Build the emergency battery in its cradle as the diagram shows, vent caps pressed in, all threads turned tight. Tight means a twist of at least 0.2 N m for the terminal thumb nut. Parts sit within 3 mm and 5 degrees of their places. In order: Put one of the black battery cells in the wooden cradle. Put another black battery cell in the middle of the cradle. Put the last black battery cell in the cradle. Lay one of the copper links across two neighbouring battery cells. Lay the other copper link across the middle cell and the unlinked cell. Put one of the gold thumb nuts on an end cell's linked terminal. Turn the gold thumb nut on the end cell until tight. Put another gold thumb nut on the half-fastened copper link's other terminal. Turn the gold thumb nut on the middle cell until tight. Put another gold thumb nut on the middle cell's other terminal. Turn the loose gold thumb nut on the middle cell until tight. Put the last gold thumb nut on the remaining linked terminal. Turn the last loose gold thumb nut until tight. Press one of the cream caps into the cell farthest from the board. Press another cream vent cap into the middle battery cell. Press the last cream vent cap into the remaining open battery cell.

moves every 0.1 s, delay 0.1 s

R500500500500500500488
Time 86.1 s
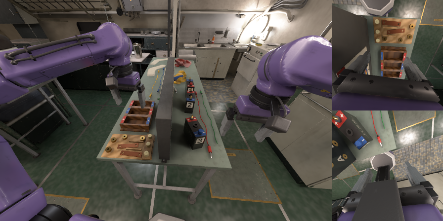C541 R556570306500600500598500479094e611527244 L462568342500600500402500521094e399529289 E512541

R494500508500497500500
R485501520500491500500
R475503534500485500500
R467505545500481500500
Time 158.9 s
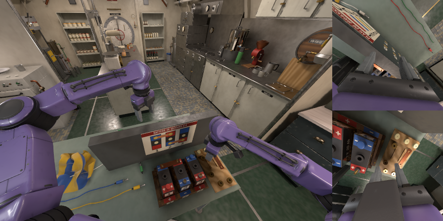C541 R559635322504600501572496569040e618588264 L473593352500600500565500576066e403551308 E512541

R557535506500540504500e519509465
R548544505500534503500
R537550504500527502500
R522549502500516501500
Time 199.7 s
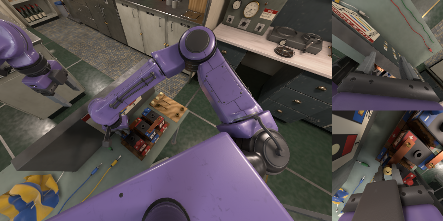C562 R444632297500600500598500520025e516545328 L403587316500600500503500600066e376545237 E473561

hold
hold
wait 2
R501499500500500500512
Re501503502
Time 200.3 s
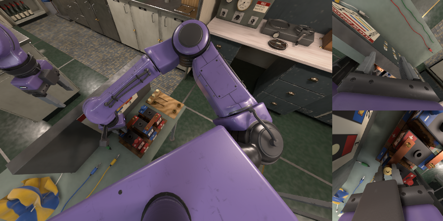C562 R444632296500600500598500522025e514545328 L402587314500600500502500600066e376545236 E473562

hold
hold
R501494501500498500500
R502481502500493500500
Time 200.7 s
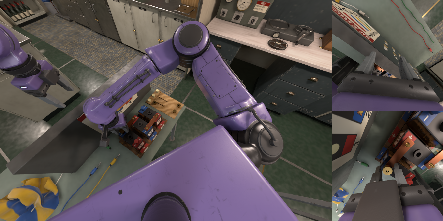C562 R444631296500600500598500522037e514545329 L402587315500600500502500600066e376545236 E473562

R509470506500485500500e517491506
R521466515500474500500e531493513
R536472525500465500506e545500520
R547482534500459500500e557508524
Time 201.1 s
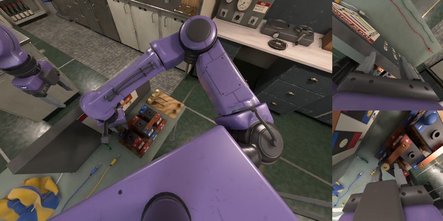C562 R447623298500600500593500537037e520543331 L402587315500600500502500600066e376545236 E473562

R553492538500457499500e563517524
R555500539500456499500e566523520
R556505539500455499500e567526514
R556508539500455499500e568528508
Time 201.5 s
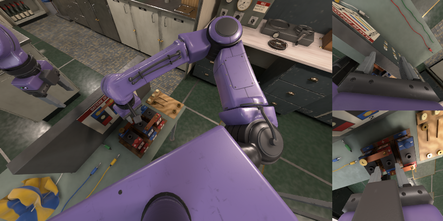C562 R465619312499600500559501581043e546550340 L402587314500600500502500600066e376545235 E473562

R556510539501455499500e567529502
R556512539501455499500e564528495
R555514539501455499500e563527489
R555516539500455499500e560528484
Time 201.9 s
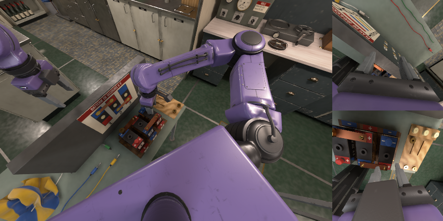C562 R485622325499600500508500600043e570559339 L402587314500600500502500600066e376545236 E473562

R554519538500455499500
R553522537500455499500
R551528536501455500500
R548534534501455500500
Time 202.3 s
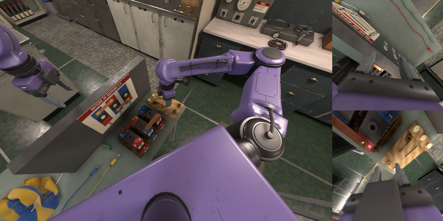C562 R503629338500600499456500590043e588568332 L402587315500600500502500600066e376545236 E473562

R543541530501455500500
R535549525501456499500
R525550517500461499500
R514546510500471500500e502514497
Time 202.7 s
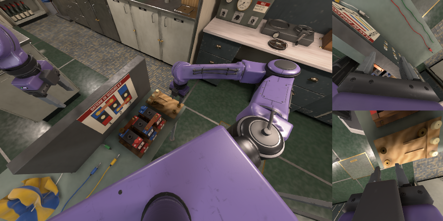C562 R517643349500600500416500555043e596573326 L401587315500600500502500600066e375545236 E473562

R506534504500483500500e500513499
Re499509500
R500506499
hold
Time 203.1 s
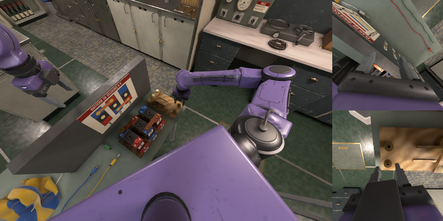C562 R520654350500600499407500536043e596576326 L402587314500600500502500600066e376545236 E473562

R500500500
hold
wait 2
R499509500
R499517500501499500500
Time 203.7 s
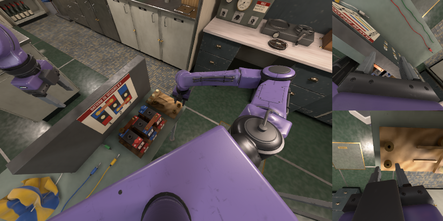C562 R520654350500600500407500536043e596576326 L402587315500600500502500600066e376545236 E473562

R499523500
R500522500
R500515500
R500507500500500500470
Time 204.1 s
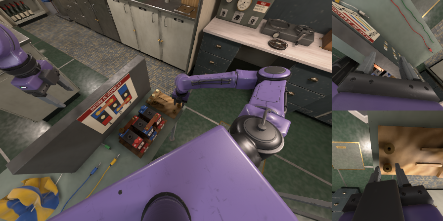C562 R520662350500600500406500535043e595578327 L402587314500600500502500600066e376545236 E473562

hold
hold
hold
R500498500500499500500
R499485499500494500500
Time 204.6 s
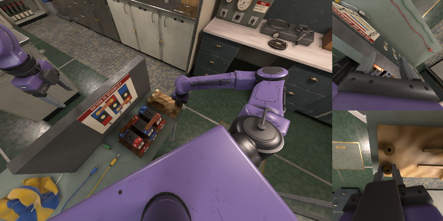C562 R519663351500600500406500535026e594578327 L402587315500600500502500600066e376545236 E473562

R496470497500486500500
R488455493500474500500
R479449487500463500500
R469450482500456500500
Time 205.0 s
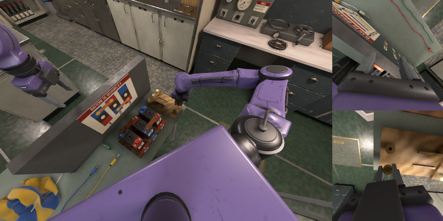C562 R517652349500600501401500516026e595574327 L402587315500600500502500600066e376545236 E473562

R463454478500454500500e477493516
R458459475500454500500e469494520
R455463473499454500500e463494522
R453467472500454500500e459493522
